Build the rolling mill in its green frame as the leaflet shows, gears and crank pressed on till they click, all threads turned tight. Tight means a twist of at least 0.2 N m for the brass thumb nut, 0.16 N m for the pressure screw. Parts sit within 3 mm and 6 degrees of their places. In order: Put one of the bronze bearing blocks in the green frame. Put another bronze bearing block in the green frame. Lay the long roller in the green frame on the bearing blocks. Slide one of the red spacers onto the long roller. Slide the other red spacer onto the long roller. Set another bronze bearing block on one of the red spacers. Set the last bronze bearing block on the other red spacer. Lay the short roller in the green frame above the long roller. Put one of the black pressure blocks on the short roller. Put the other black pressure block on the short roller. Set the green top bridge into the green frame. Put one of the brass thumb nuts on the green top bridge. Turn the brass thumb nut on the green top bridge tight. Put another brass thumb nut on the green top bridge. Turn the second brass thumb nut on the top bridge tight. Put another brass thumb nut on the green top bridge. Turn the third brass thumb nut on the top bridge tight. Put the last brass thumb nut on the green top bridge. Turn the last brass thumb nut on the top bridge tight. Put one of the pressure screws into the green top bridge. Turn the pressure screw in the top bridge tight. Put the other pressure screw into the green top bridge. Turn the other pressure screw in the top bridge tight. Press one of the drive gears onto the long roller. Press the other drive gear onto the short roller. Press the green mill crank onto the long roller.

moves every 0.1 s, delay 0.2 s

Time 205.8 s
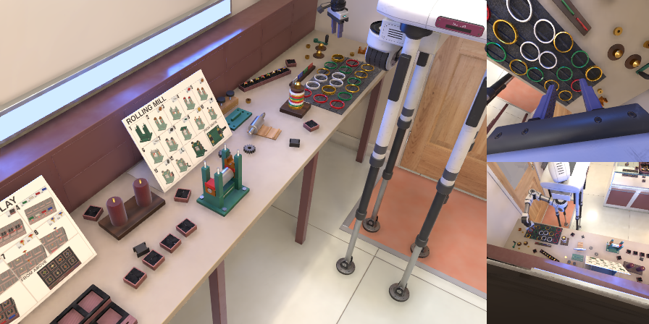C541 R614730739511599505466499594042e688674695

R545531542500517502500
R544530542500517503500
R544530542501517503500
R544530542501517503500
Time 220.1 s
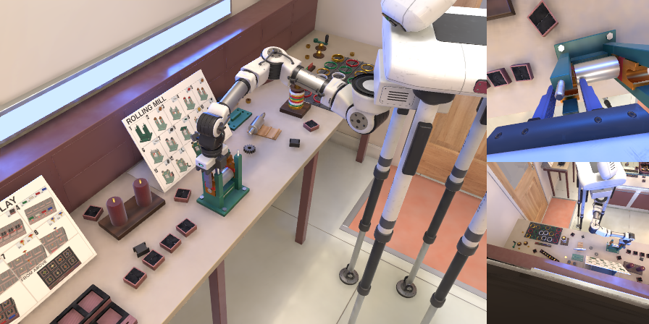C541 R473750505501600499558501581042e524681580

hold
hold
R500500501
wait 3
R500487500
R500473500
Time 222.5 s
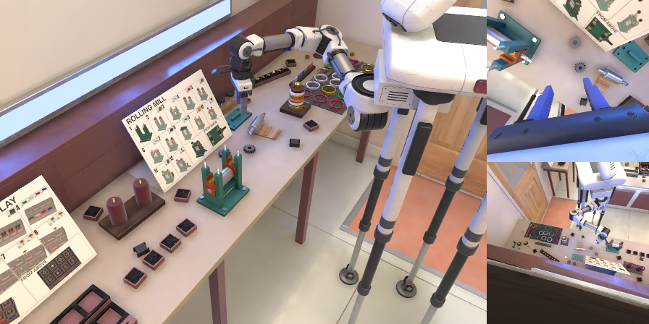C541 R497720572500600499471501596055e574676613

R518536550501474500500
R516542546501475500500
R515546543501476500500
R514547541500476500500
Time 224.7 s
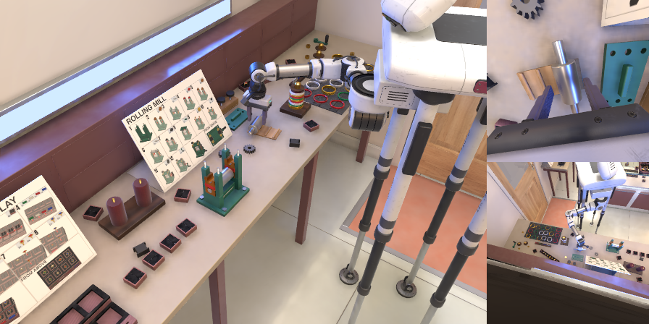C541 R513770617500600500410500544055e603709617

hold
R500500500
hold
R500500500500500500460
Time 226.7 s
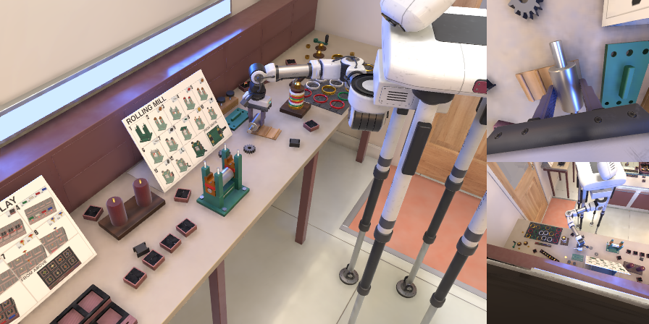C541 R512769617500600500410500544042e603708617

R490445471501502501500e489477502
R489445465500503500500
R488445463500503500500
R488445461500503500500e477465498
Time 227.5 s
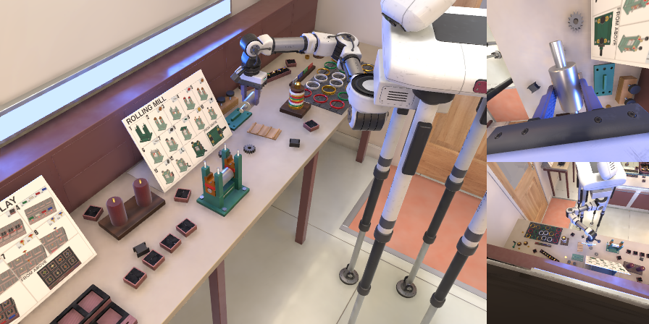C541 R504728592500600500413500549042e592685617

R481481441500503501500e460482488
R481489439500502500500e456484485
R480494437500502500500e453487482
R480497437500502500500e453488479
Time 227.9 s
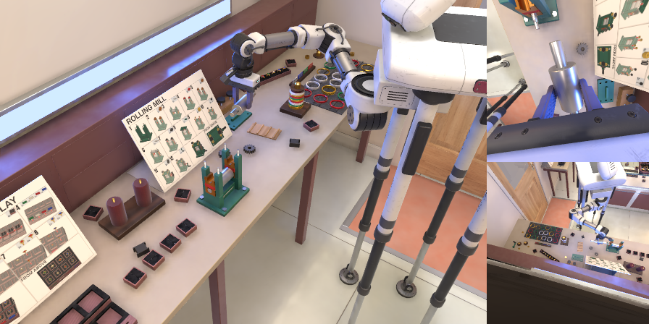C541 R497718569500600501415499553042e577675613

R480497437499503500500e453488475
R480496438499503501500e451497473
R481497439500503501500e451501470
R482501441500502500500e455500468
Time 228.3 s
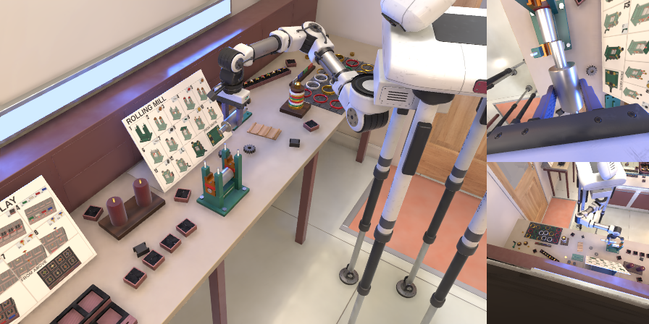C541 R488718543500600500417500556042e557670605

R484506448500502500500e462498468
R489513465e475503479
R494518483e487508491
R498513496e496505498
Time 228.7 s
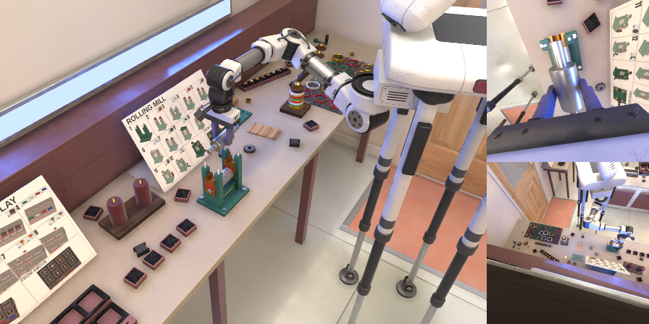C541 R481721520500600501419500558042e538670592

hold
hold
hold
hold
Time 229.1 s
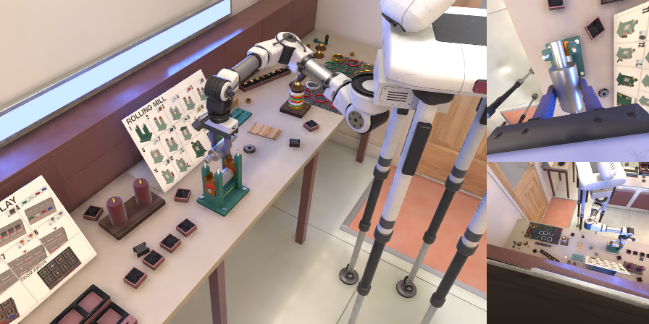C541 R480726518500600500419500558042e535672590

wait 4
R502509500
R504521500
R504528500499500499500
R501525500
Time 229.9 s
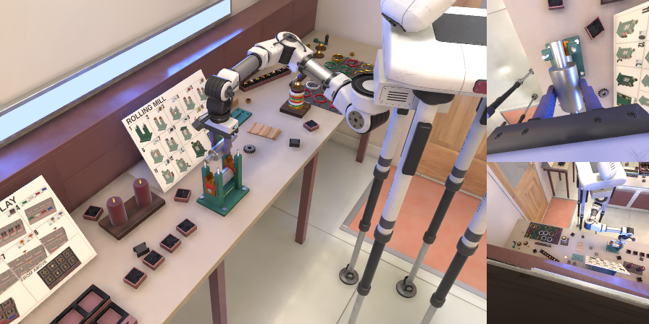C541 R479726518500600500419499558042e535672590

R501518499
R501511499
R501505500
R500503500
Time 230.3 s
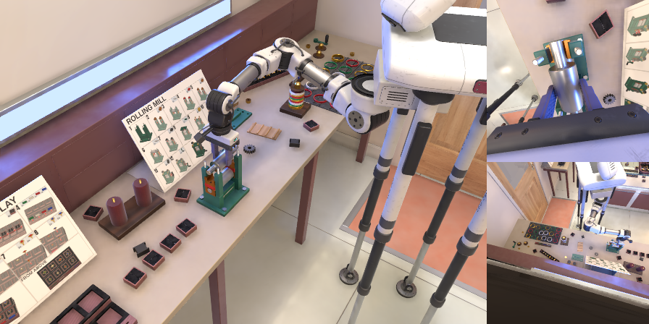C541 R480738518501600500419501558042e534678591

R500500500
hold
hold
hold
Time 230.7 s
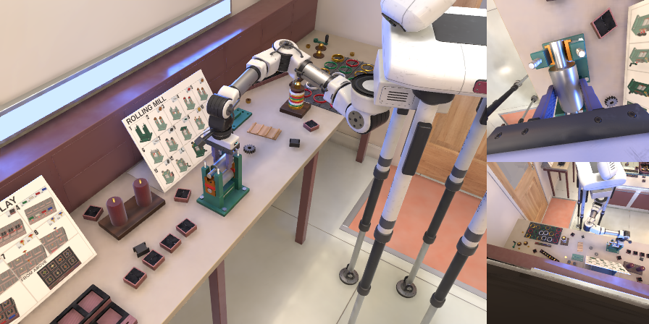C541 R480742518501600500419501558042e534679591

hold
hold
R501496500
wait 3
R500502500
R500508500
R500510500
R500508500
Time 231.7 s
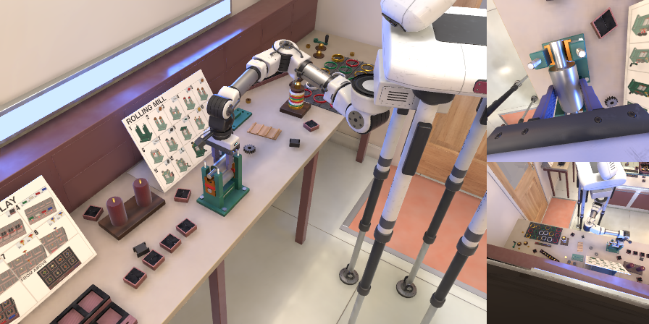C541 R481742518500600500419501558042e534680591

R501505500
R501502500
R500499500
hold
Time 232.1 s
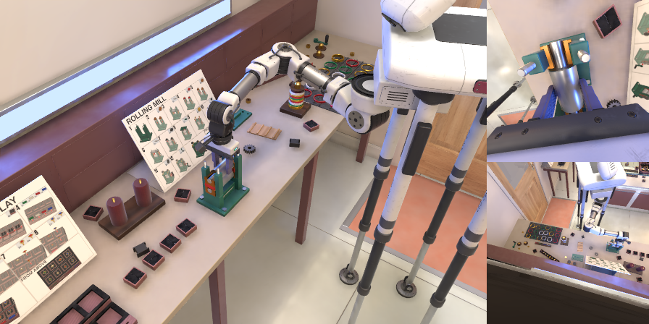C541 R480748518500600500419501558042e533682591

hold
R501501500501500501512
hold
R500501500500500500500
hold
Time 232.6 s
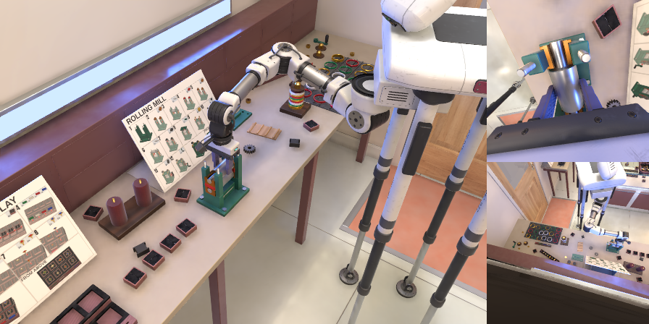C541 R480748518499600500419499558042e533682591

hold
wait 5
R500501500
hold
hold
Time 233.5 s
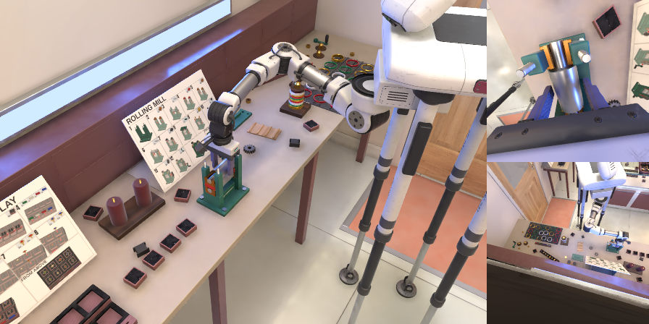C541 R480748518500600500419500558054e533682591

hold
R500486500
R500470500
R499454500
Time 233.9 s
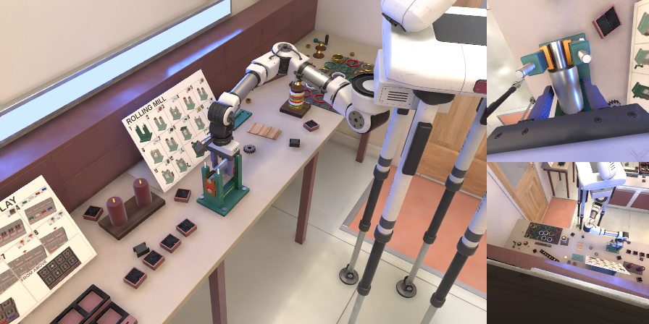C541 R480748518500600500419500558054e533682591

R496449497500500500489
R485454486498502501500
R473465473496503502500
R463477464495504503500
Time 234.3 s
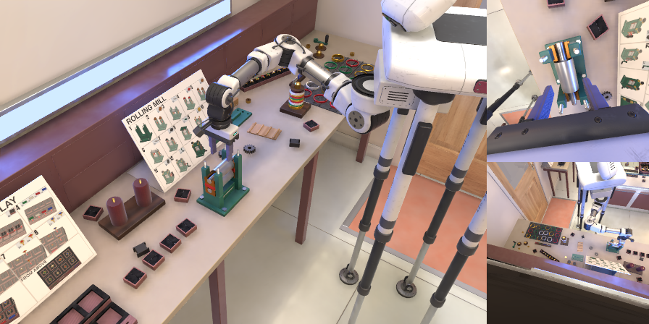C541 R479729517499600500419500559054e534674590

R459484460495505504500
R457489459495505505500
R457492458495505505500
R457497457494505505500
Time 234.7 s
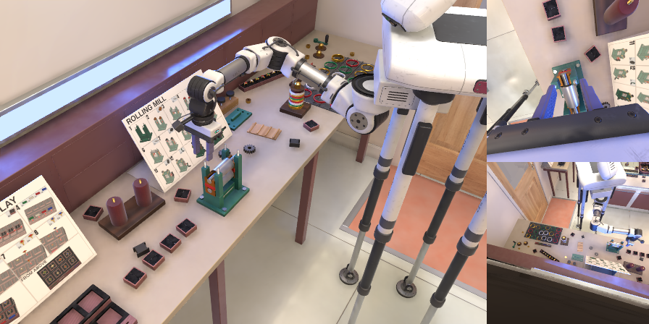C541 R464720502495600493423501564043e525671578

R456502458494505506500
R456509459494506506500
R458516460495506507500
R462529464495506507500
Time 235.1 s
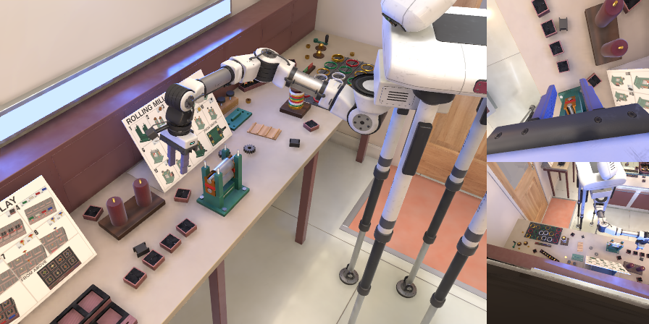C541 R446718485487598486427501569043e515673562

R467538469495505507500
R472547475495505507500
R476551478495505507500
R478553480495505507500
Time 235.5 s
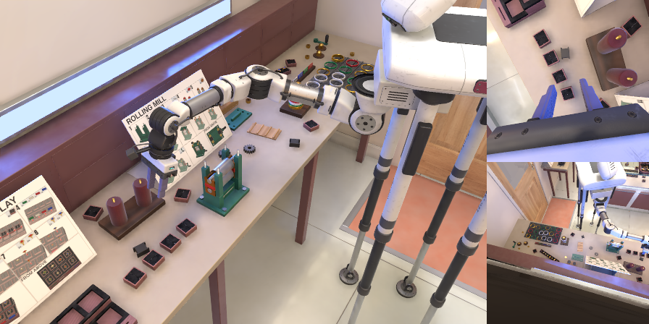C541 R431730471478596480433500574043e509680547

R479553480495505506500
R480552481495505506500
R481550482495505506500
R484540486496504505500
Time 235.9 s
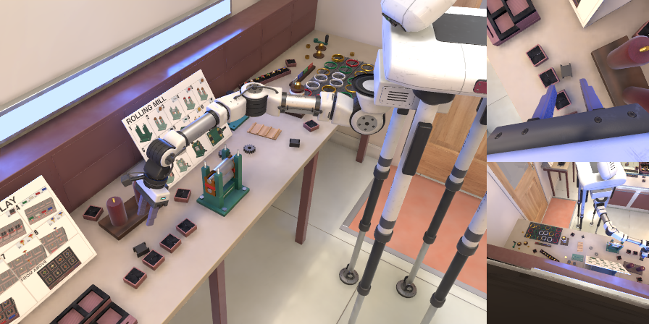C541 R422751463469592476438500579043e506692541

R489530490498503504500
R494516495
hold
hold
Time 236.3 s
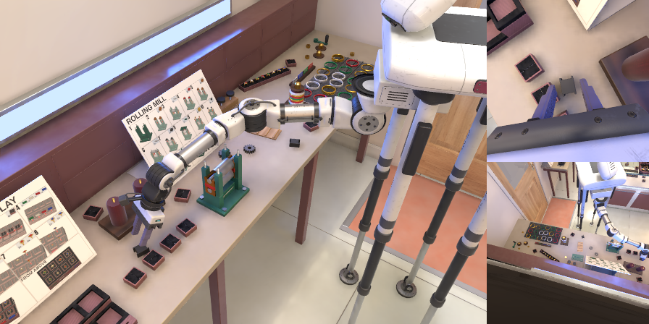C541 R416765458463589474442500582043e505702533

hold
hold
R501510498499500500500
R501519496
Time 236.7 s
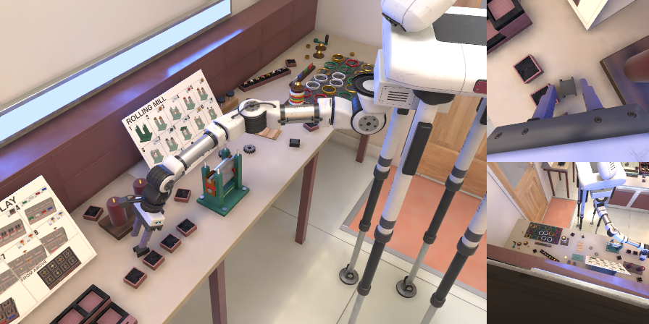C541 R416766458462589474443500582043e505703533

R501523497
R500518499
R501510500
hold
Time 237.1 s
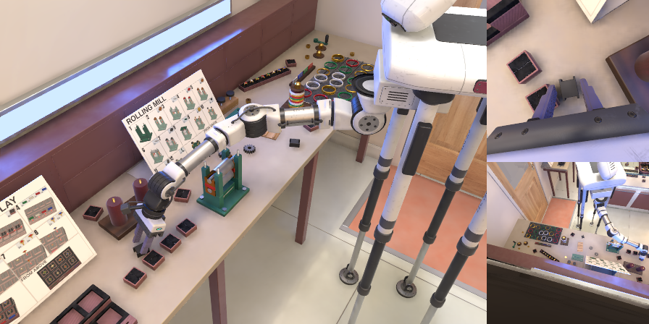C541 R416772457462588473443500582043e506706532

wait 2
R500500500500500500460
R500500500500500500460
R500500500500500500460
hold
R500500500500500500463
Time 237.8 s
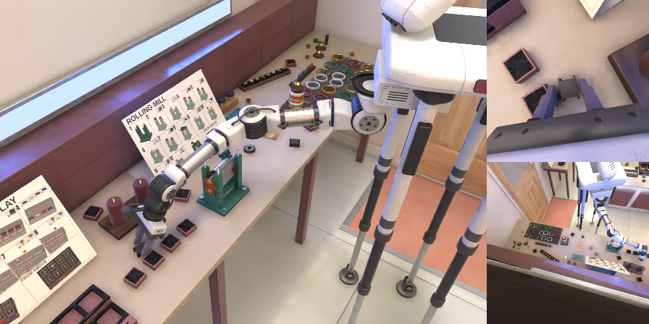C541 R416775457462588473443500582043e506707531

hold
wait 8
R500486500
R500471500
R502458504500502501500
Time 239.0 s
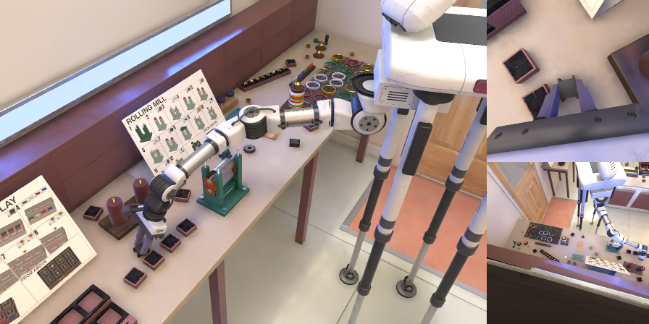C541 R416775457462588473443500582030e506707531

R507453509500506500500
R514448517500512500500
R520443523500516500500
R525441528500519500500
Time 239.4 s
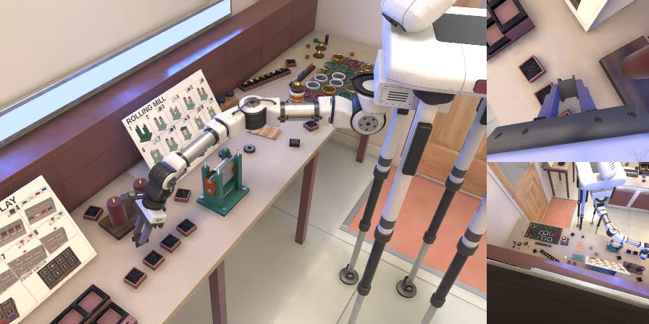C541 R418760458460588474446500584030e505699536

R526441529500520500500
R528443531500520500500
R530446533500521499500
R536454539500522499500
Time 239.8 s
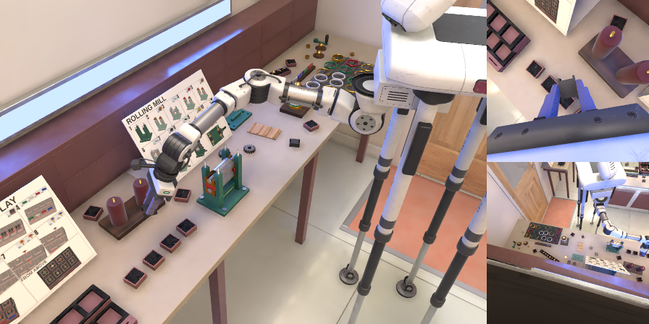C541 R426740467455588483465500594030e509682549

R541464543500522499500e520478535
R545478547500522500500e521491541
R546489549500521500500e522496541
R548498550500520499500e522505542
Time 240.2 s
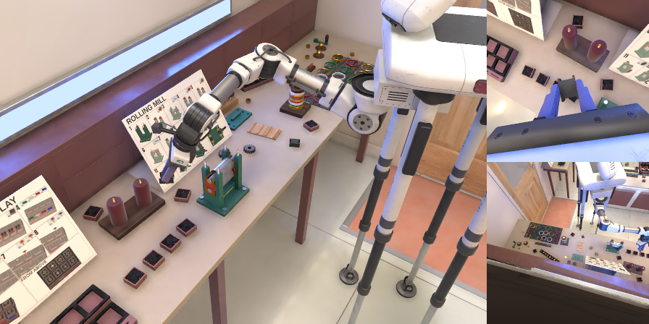C541 R442718483453588499498500600030e517667562

R550502551500520499500e524506540
R550507551500521499500
R549510551500521499500
R547512547500519499500
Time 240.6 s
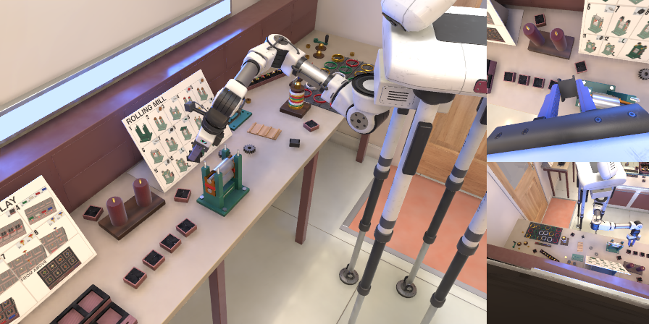C541 R459716501454588510523501597030e527668579

R543513543500517500500
R534511533500514500500
R523508523500510499500
R512504512
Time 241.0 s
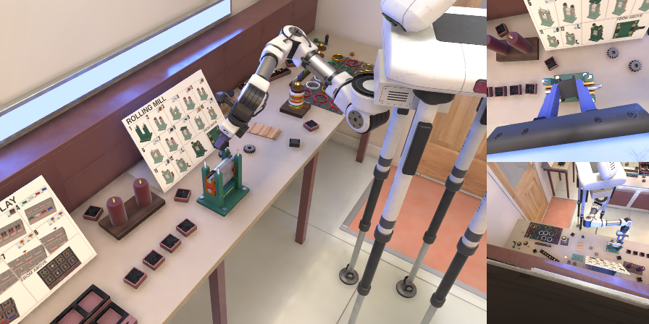C541 R479720520458588522548501588030e540667593

hold
hold
hold
hold
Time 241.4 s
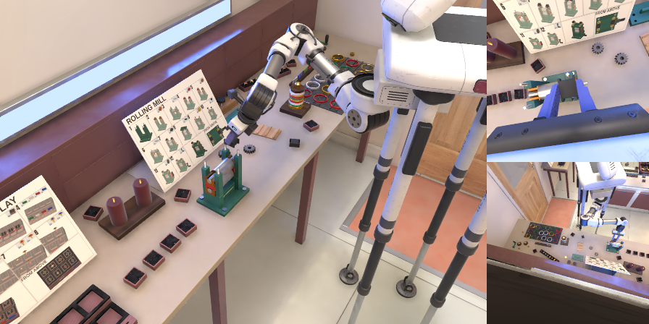C541 R488723529462588527558500581030e545667597

R500500500
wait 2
R500509500
R500518501500501500500
R500522501
R499519501
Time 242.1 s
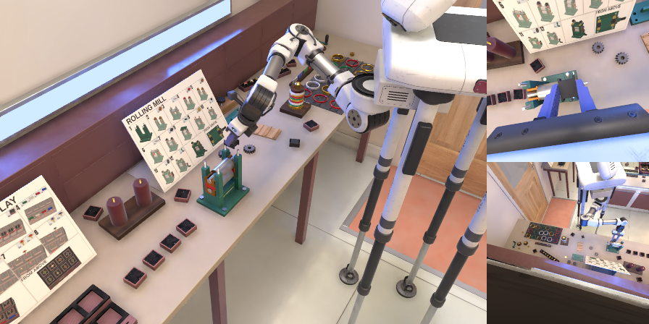C541 R488726529462588527558500581030e545668597

R500514500
R500509500
R500506500
R500505500
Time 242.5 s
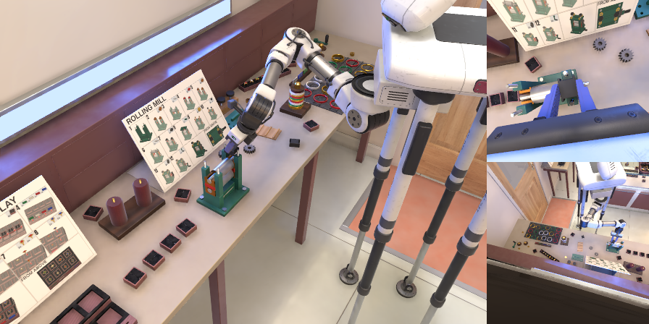C541 R487733529462588527559500581030e543671597

hold
hold
hold
R500507500499500501500
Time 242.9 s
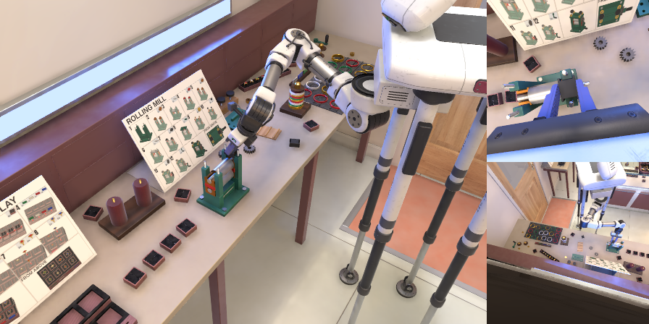C541 R487735529462588527559500581030e543672597

R499513500
R499513499
R500508499
hold
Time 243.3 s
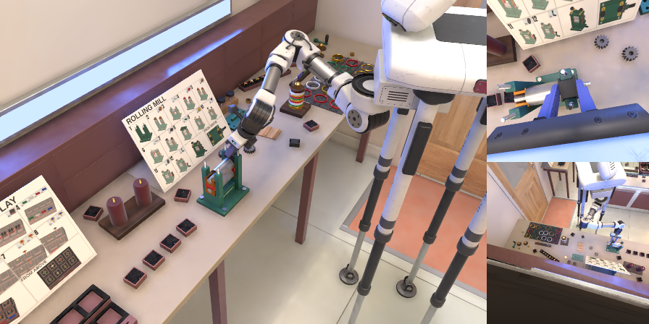C541 R487738529461588527559501581030e543674597

R500501499
hold
hold
R500500499500500500512
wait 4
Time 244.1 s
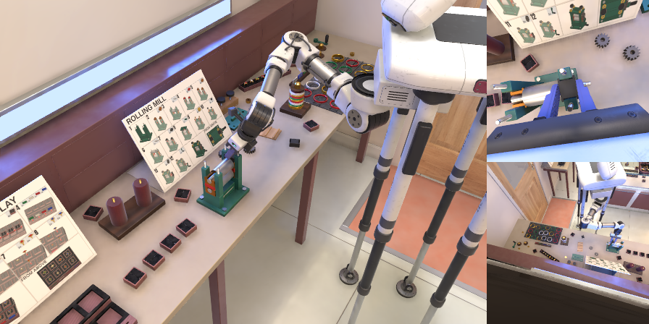C541 R487740529461588527559501581030e542675597

hold
hold
hold
R500487501
R501473502
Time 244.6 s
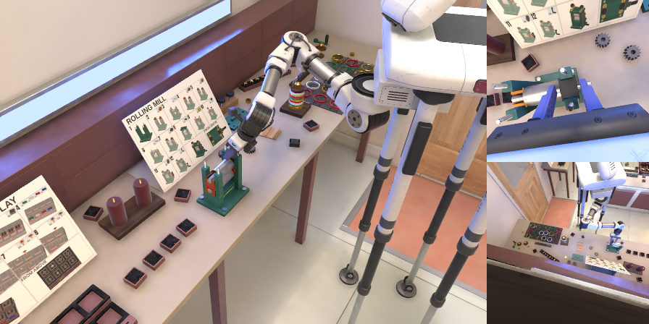C541 R487740529461588527559501581042e542675597

R509465510499498498500
R519467520498497495500
R529480530497495493500e545504529
R536493537496494491500
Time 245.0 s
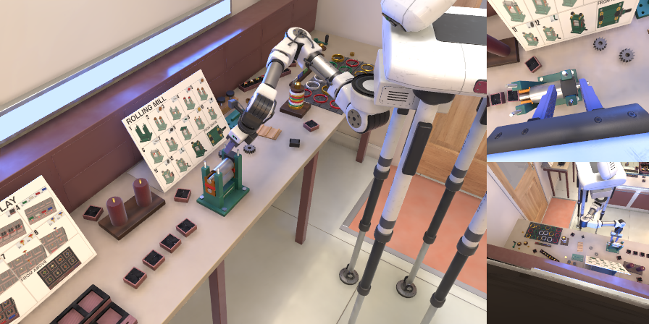C541 R489731530462589526558501582042e546671598

R540501540495493490500
R541502540495493490500
R542502540495493491500
R542503541496493490500
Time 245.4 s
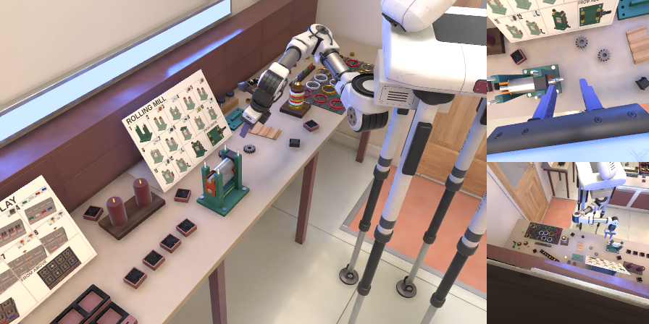C541 R500726542469593519552500585042e568675611

R541506541496492489500
R540511540496492489500e558528504
R539519538495492489500
R538526535496492488500e551515495
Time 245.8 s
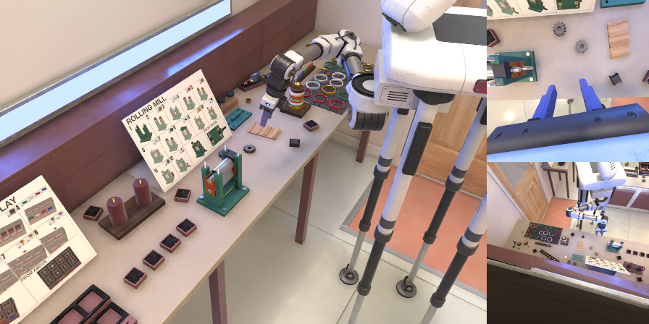C541 R520727560482598509541499591042e595684617

R534534532497492488500e544502492
R531539529498493489500
R528543526497493489500
R525545524498493489500
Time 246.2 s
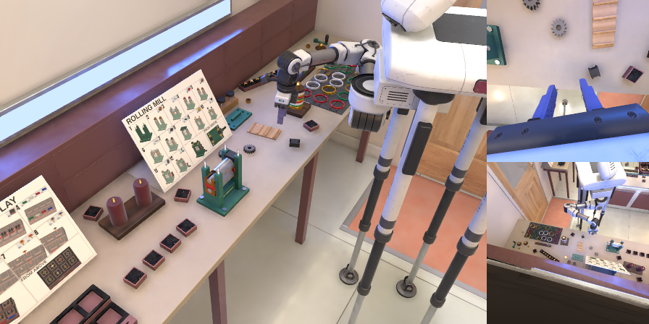C541 R535737575497600501530500595042e617691615

R523545522498493490500
R522543520498493491500
R518535516499495492500
R512524511500496494500
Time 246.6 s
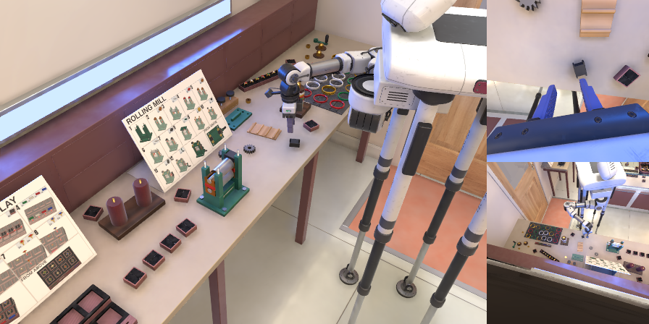C541 R546755585512599497521500598042e626698612

R506512506500498497500
R502504502
hold
hold
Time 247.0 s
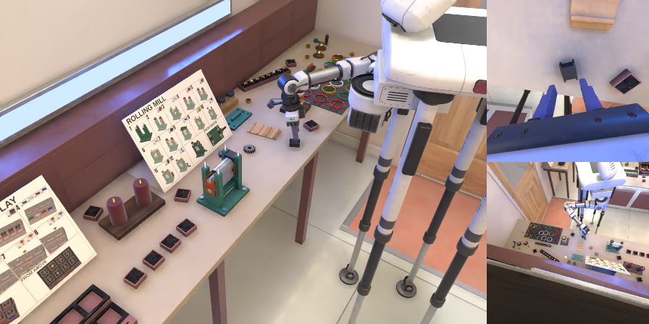C541 R552766590521598497515500599042e628701612

hold
R499511502
R498522503
R498525503e498517499
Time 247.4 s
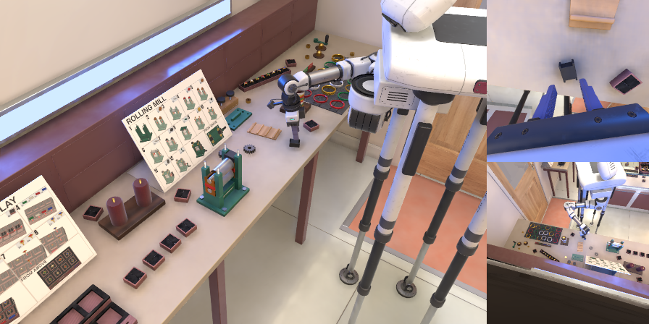C541 R552767590521598497515500599042e628701612

R499520501e499514499
R500512500
hold
hold
